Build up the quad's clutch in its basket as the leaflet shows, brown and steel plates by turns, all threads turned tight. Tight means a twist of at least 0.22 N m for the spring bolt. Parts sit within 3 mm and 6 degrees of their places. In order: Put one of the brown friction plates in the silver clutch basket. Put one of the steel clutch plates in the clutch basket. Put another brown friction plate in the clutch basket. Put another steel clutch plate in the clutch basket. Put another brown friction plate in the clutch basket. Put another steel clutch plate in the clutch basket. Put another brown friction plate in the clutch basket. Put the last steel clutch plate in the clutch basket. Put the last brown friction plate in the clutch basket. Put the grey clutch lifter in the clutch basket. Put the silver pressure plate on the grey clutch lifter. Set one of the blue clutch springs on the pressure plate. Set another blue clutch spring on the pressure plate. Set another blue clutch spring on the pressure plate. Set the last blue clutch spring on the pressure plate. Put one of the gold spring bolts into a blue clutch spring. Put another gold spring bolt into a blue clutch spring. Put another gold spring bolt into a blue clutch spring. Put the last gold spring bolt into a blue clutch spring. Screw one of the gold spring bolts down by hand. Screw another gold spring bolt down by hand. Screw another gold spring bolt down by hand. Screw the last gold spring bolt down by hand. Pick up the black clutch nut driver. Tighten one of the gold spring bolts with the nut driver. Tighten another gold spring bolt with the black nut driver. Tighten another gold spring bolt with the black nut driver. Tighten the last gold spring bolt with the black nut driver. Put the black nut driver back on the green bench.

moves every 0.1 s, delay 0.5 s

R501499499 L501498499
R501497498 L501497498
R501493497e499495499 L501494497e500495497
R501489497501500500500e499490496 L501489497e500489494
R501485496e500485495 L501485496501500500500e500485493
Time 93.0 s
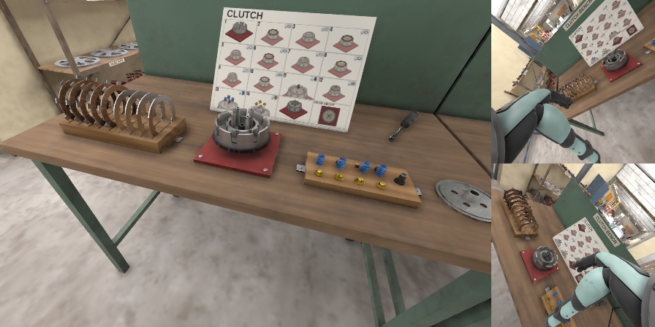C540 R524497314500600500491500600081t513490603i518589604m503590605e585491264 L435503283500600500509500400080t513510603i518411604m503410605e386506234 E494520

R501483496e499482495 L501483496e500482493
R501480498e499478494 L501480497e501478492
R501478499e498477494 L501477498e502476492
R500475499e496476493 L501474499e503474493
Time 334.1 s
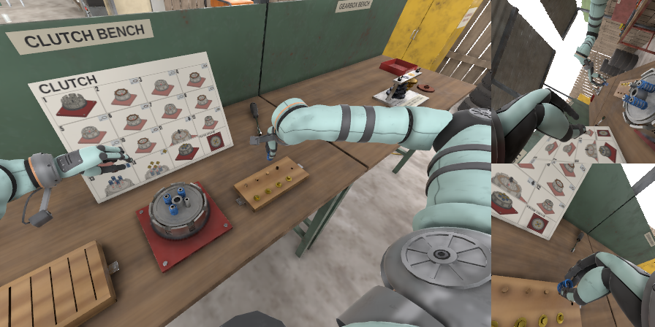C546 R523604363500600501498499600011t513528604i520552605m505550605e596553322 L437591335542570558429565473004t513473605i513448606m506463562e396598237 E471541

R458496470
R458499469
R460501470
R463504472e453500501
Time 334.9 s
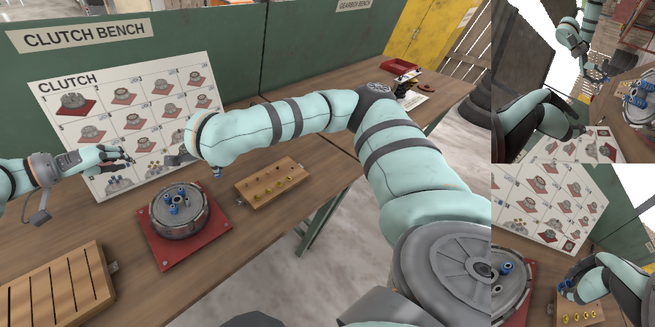C546 R486597337500600501497499600011t513528604i520552605m505550605e558551337 L437591335542570558429565473004t513473605i513448606m506463562e397598237 E471541

R500502499
R501500499
hold
R501499499
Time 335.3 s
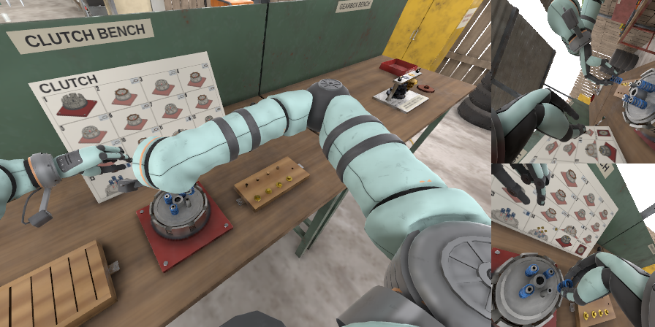C546 R472602327501600501498499600011t513528604i520552605m505550605e539551336 L437591335542570558429565473004t513473605i513448606m506463562e397598237 E471541

hold
hold
hold
hold
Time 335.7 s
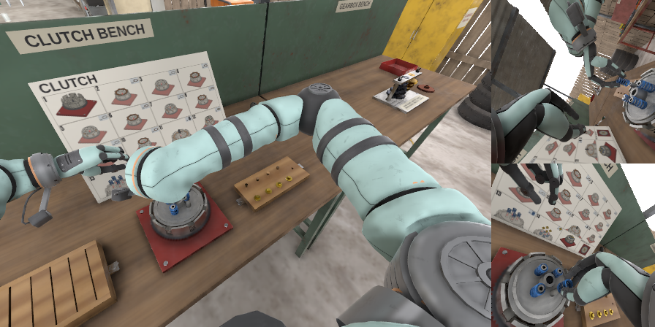C546 R470604325500600501497499600011t513528604i520552605m505550605e537553336 L437591335542570558429565473004t513473605i513448606m506463562e397598237 E471541

hold
R502499499
R503500499
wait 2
R501500499
R501502499
R500502499
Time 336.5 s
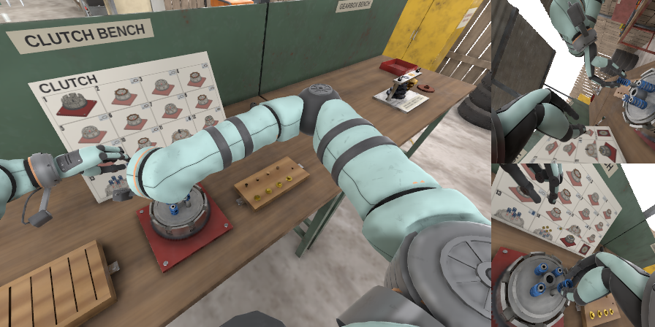C546 R471604326500600501497499600011t513528604i520552605m505550605e537553336 L437591335542570558429565473004t513473605i513448606m506463562e397598237 E471541

R500502499
hold
hold
hold
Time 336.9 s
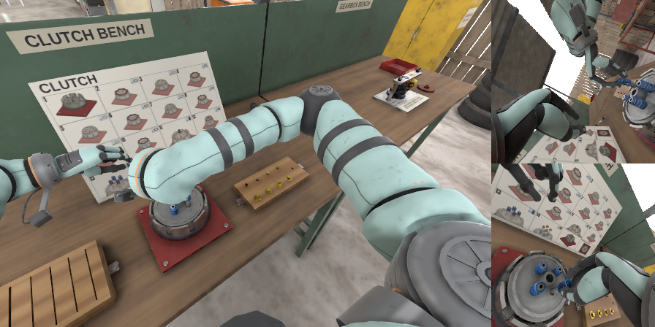C546 R471605326500600500497500600011t513528604i520552605m505550605e538553336 L437591335542570558429565473004t513473605i513448606m506463562e397598237 E471541

R501505499t500510497i499494498m500496498
R501511499
R501511499e502516499
R501508499
R501504499
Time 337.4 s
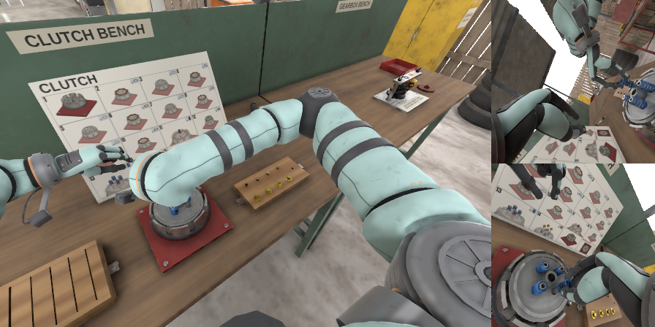C546 R471606326500600500497500600011t513528604i520552605m505550605e537554336 L437591335542570558429565473004t513473605i513448606m506463562e397598237 E471541

hold
hold
hold
Rt501505498i499497499m500498499
